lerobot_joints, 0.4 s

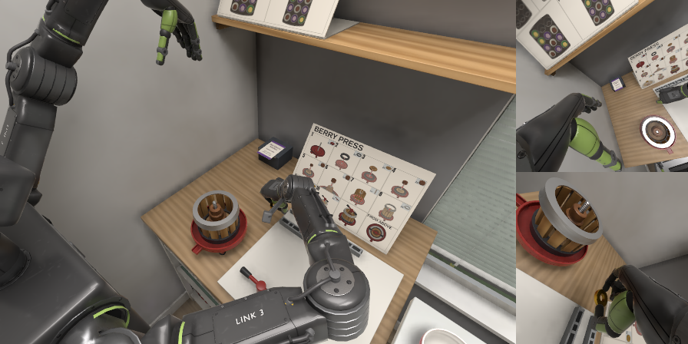R joints 99 42 -111 87 115 -39 -50, 567 -143 988, 25 -4 -97, 20 98 1, 16, tips 17 25 107, 17 67 108, 6 44 67, -10 41 60, -22 40 54. L joints 137 3 -87 29 96 -113 33, 500 92 1440, -22 -3 -97, -97 -9 23, 96, tips 15 12 123, 21 -106 124, 4 -106 125, -13 -107 122, -28 -104 102. Torso joints 459. Base. Camera 107 -417 1651, 58 43 -69, 58 -81 -2
{"right_j1.pos": 99.3, "right_j2.pos": 42.2, "right_j3.pos": -110.6, "right_j4.pos": 87.4, "right_j5.pos": 114.8, "right_j6.pos": -38.6, "right_j7.pos": -50.0, "right_grip.pos": 16, "right_thumb_x.pos": 17.1, "right_thumb_y.pos": 25.2, "right_thumb_z.pos": 106.6, "right_index_x.pos": 17.2, "right_index_y.pos": 67.2, "right_index_z.pos": 107.7, "right_middle_x.pos": 6.2, "right_middle_y.pos": 44.3, "right_middle_z.pos": 67.2, "right_ring_x.pos": -9.7, "right_ring_y.pos": 41.1, "right_ring_z.pos": 59.6, "right_little_x.pos": -21.7, "right_little_y.pos": 40.4, "right_little_z.pos": 54.1, "left_j1.pos": 137.0, "left_j2.pos": 3.1, "left_j3.pos": -86.5, "left_j4.pos": 29.3, "left_j5.pos": 96.2, "left_j6.pos": -112.8, "left_j7.pos": 32.8, "left_grip.pos": 100, "left_thumb_x.pos": 15.1, "left_thumb_y.pos": 12.0, "left_thumb_z.pos": 123.1, "left_index_x.pos": 21.1, "left_index_y.pos": -105.6, "left_index_z.pos": 124.2, "left_middle_x.pos": 4.0, "left_middle_y.pos": -106.2, "left_middle_z.pos": 125.3, "left_ring_x.pos": -12.5, "left_ring_y.pos": -106.9, "left_ring_z.pos": 121.5, "left_little_x.pos": -28.1, "left_little_y.pos": -104.4, "left_little_z.pos": 102.2, "t1.pos": 458.9, "forward.pos": 0.0, "left.pos": 0.0, "turn_left.pos": 0.0}

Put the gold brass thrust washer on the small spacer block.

{"right_j1.pos": 109.6, "right_j2.pos": 38.3, "right_j3.pos": -115.5, "right_j4.pos": 101.5, "right_j5.pos": 106.9, "right_j6.pos": -34.7, "right_j7.pos": -29.4, "right_grip.pos": 12, "right_thumb_x.pos": 17.1, "right_thumb_y.pos": 27.2, "right_thumb_z.pos": 105.7, "right_index_x.pos": 18.2, "right_index_y.pos": 63.3, "right_index_z.pos": 106.1, "right_middle_x.pos": 6.3, "right_middle_y.pos": 44.3, "right_middle_z.pos": 66.8, "right_ring_x.pos": -9.8, "right_ring_y.pos": 41.4, "right_ring_z.pos": 59.2, "right_little_x.pos": -21.5, "right_little_y.pos": 40.4, "right_little_z.pos": 54.2, "left_j1.pos": 136.9, "left_j2.pos": 3.2, "left_j3.pos": -86.1, "left_j4.pos": 29.3, "left_j5.pos": 95.8, "left_j6.pos": -112.9, "left_j7.pos": 32.9, "left_grip.pos": 100, "left_thumb_x.pos": 15.0, "left_thumb_y.pos": 12.0, "left_thumb_z.pos": 123.1, "left_index_x.pos": 21.1, "left_index_y.pos": -105.6, "left_index_z.pos": 124.2, "left_middle_x.pos": 4.0, "left_middle_y.pos": -106.2, "left_middle_z.pos": 125.3, "left_ring_x.pos": -12.6, "left_ring_y.pos": -106.9, "left_ring_z.pos": 121.5, "left_little_x.pos": -28.2, "left_little_y.pos": -104.3, "left_little_z.pos": 102.2, "t1.pos": 458.9, "forward.pos": 0.0, "left.pos": 0.0, "turn_left.pos": 0.0}
